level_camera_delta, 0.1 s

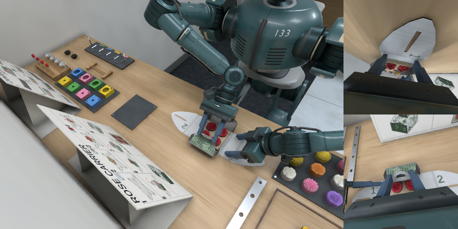R 63 604 415, -42 73 -55, -79 2 62, 46. L 154 642 393, -57 70 44, -61 0 -79, 71. Base. Camera 659, -7 76 65, 100 9 0

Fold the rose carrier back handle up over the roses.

R493477493506500496497 L501511501499500498500
